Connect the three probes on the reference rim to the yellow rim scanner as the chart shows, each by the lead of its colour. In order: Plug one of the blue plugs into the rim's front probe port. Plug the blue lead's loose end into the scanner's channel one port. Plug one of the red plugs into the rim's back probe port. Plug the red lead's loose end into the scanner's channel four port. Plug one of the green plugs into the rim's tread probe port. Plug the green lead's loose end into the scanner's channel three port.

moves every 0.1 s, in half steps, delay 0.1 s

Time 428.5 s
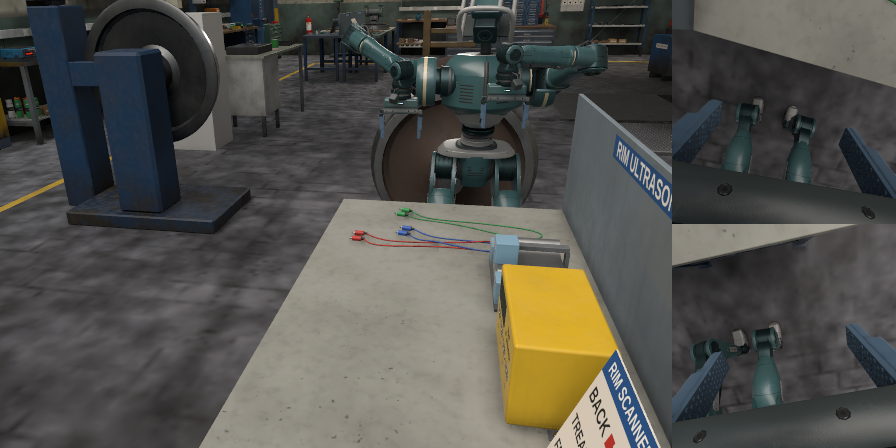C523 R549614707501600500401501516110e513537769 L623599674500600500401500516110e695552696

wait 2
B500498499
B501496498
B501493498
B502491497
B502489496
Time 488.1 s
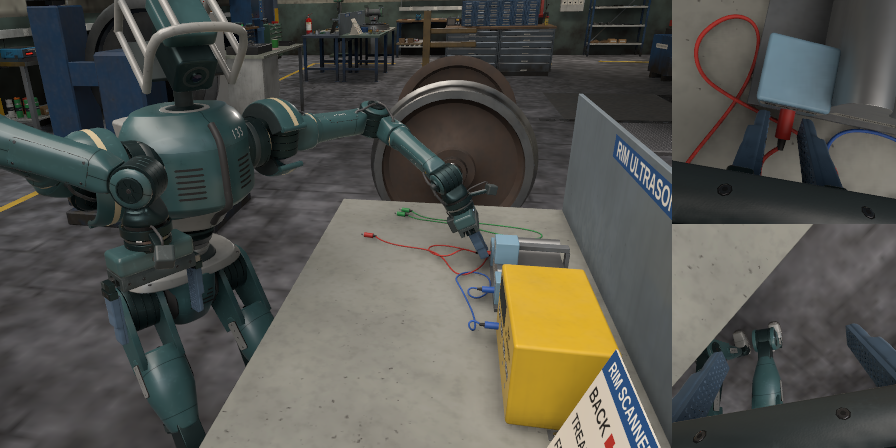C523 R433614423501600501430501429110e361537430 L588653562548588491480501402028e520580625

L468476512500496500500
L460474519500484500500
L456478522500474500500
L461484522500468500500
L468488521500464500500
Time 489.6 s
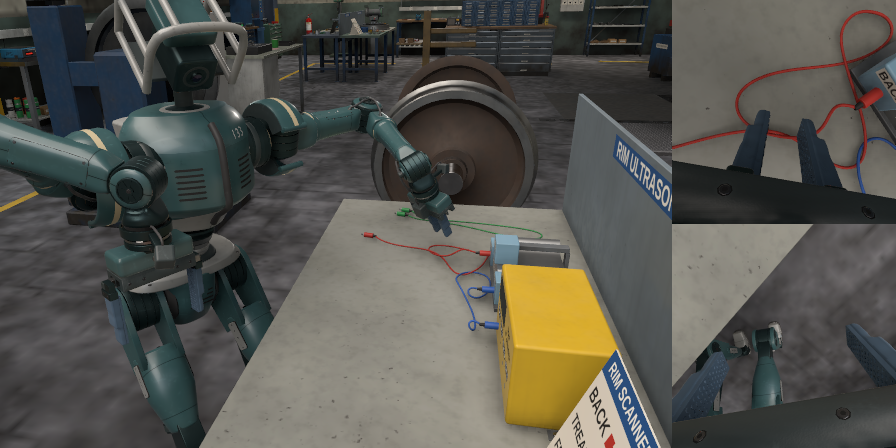C523 R433614423501600501430501429110e361537430 L563643576539588528558500418028e516579629

L472496519502462501500
L472498519500462500500
L472498519500464500500
L473496520500464500500
L473496520500464500500
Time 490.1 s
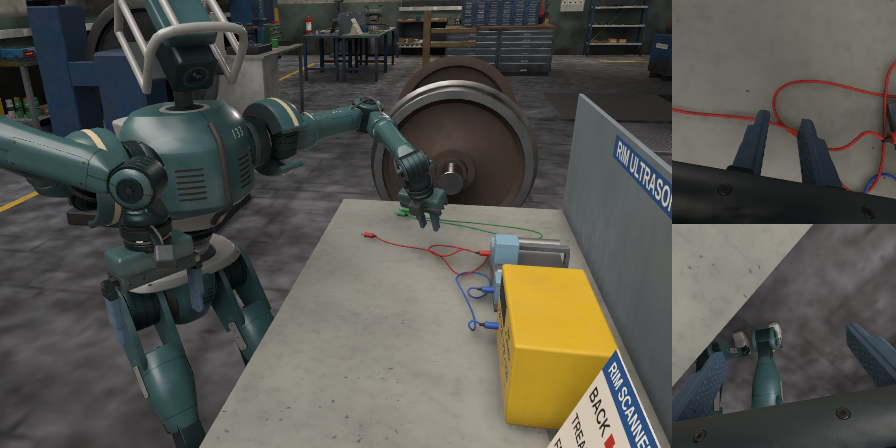C523 R433614423501600501430501429110e361537430 L555642581527588540583500444028e516579629

L473498520500464500500
L473498520500464500500
L473498520500464500500
L472498519500462500500
L472498519500462500500
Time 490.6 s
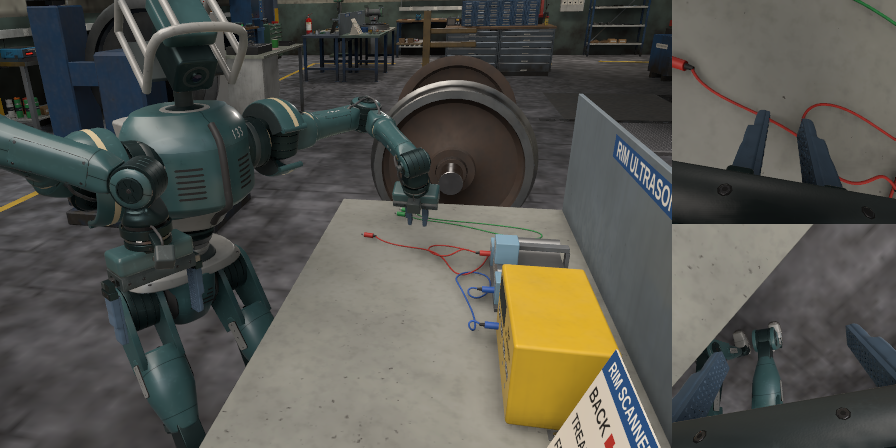C523 R433614423501600501430501429110e361537430 L548642587512588546597500475028e515578630

L473498520500464500500e491504509
L473500520500464500500e489504512
L473500520500464500500e489500512
L473500520500464500500e486498513
L473500520500464500500e483500514
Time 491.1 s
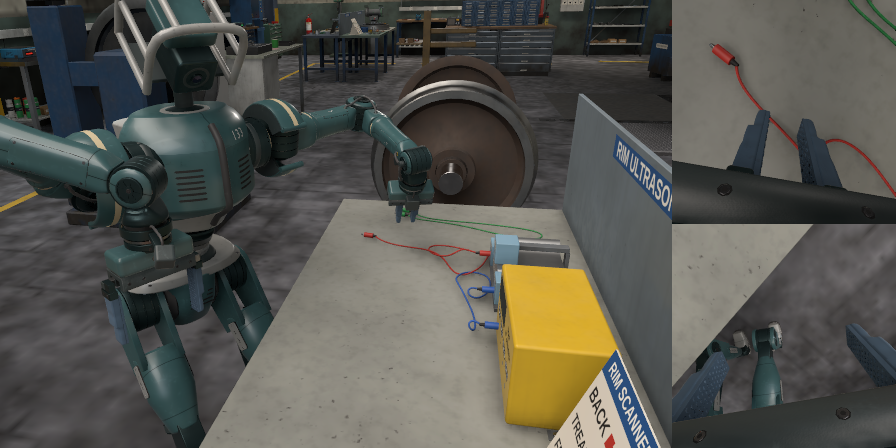C523 R433614423501600501430501429110e360537430 L540641592495588547599500511028e512578633

L473500520500464500500
L473502520500462500500
L472504519500462500500
L472502519500464500500
L473502522500464500500
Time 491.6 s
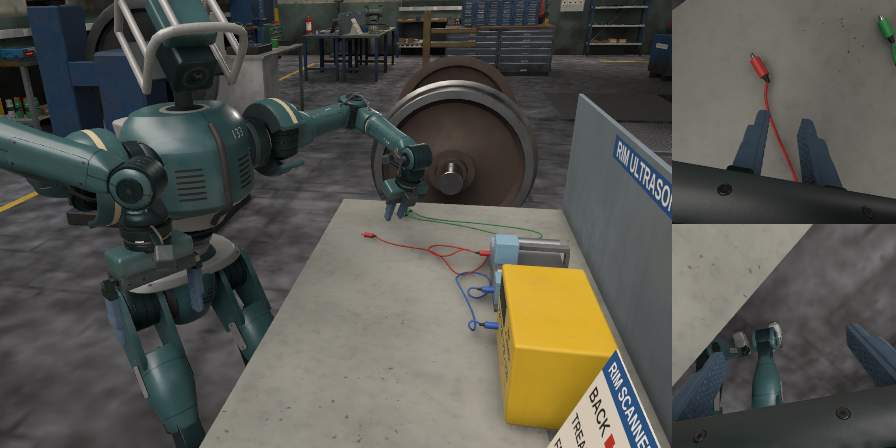C523 R433614423501600501430501429110e361537430 L533642597479588542589500545028e506577637

L473504520500464500500
L473504520500464500500
L473504520500464500500
L473506520500464500500
L473508520500464500500
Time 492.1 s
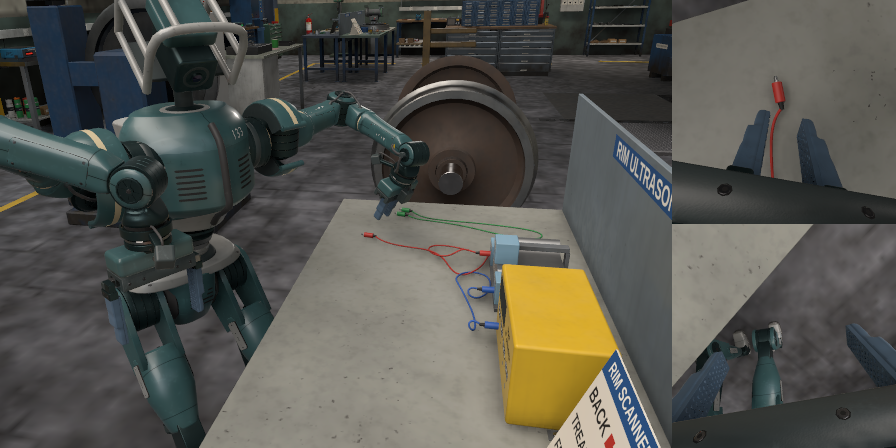C523 R433614423501600501430501429110e361537430 L525643603466588532568500573028e498576642

L471510521500464500500
L469516524500468500500
L469520524500476500500
L474526518500486500500
L483524511500494500500
